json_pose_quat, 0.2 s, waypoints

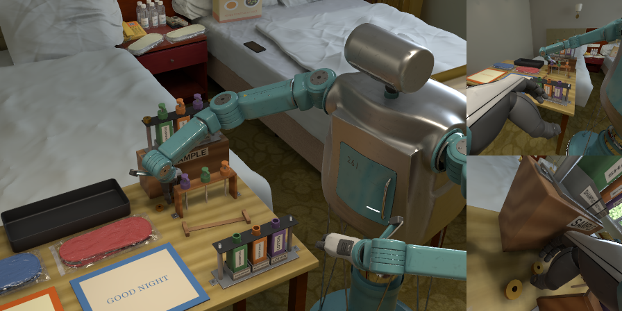R 451 -515 27, 0 1 -100, -86 -51 0, 40, tips 15 19 125, 24 74 126, 6 74 125. L 398 162 250, -55 -33 -77, -50 87 -1, 58, tips 15 -10 124, 24 -83 125, 7 -83 125. Base. Camera 1228 809 1220, -51 -65 -56, -78 62 -1
{"right": {"position": [0.451, -0.515, 0.027], "rotation": [0.003, -0.868, 0.497, 0.002], "gripper": 0.040, "thumb": [0.015, 0.019, 0.125], "index": [0.024, 0.074, 0.126], "middle": [0.006, 0.074, 0.125]}, "left": {"position": [0.398, 0.162, 0.250], "rotation": [0.330, 0.241, -0.908, 0.093], "gripper": 0.058, "thumb": [0.015, -0.010, 0.124], "index": [0.024, -0.083, 0.125], "middle": [0.007, -0.083, 0.125]}, "base": [0.000, 0.000, 0.000]}

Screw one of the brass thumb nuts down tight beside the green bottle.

{"right": {"position": [0.451, -0.516, 0.019], "rotation": [0.002, -0.867, 0.497, -0.002], "index": [0.024, 0.074, 0.125]}, "left": {"index": [0.024, -0.084, 0.125], "middle": [0.007, -0.084, 0.126]}}
